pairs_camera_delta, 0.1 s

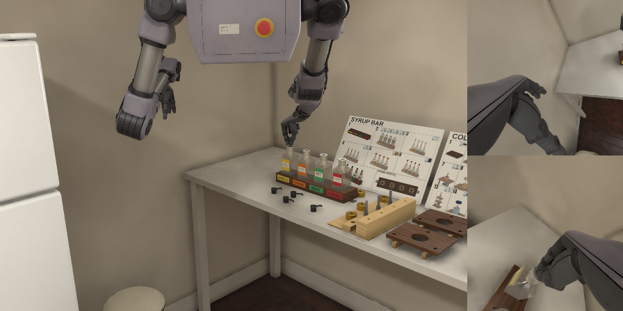R 238 -59 1970, 4 95 32, -65 -22 73, 0, tips 15 36 124, 21 51 126, 5 51 125, -12 43 56, -28 40 51. L -250 -162 1768, 3 96 29, -8 29 -95, 96, tips 15 12 123, 26 -105 124, 5 -106 125, -16 -106 122, -40 -102 103. Base. Camera 703, -4 -96 -29

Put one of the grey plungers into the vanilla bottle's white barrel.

R: position x=+0 y=+6 z=+2 rotation rx=+0.1 ry=+0.0 rz=+0.0 thumb thumb_x=+1 thumb_y=+11 thumb_z=-4 index index_x=-1 index_y=-6 index_z=-2 middle middle_x=+0 middle_y=-6 middle_z=-3 ring ring_x=+0 ring_y=+0 ring_z=+0 little little_x=+0 little_y=-1 little_z=+1 | L: position x=+0 y=+0 z=+0 thumb thumb_x=+0 thumb_y=+0 thumb_z=+0 | base forward=+0 left=+0 turn_left=+0.0
